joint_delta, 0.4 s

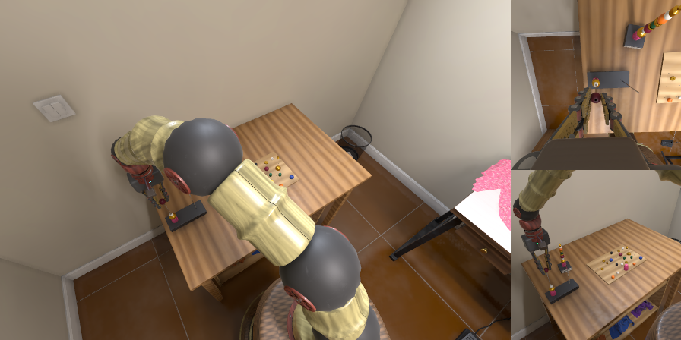R joints -43 28 26 75 0 51 20, 518 450 211, 0 0 -100, 38 -93 0, 21. Torso joints 256. Base. Camera 49 184 977, 57 -11 -81, -18 -98 1

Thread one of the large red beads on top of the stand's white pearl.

R500506504499500491500492 B500500500
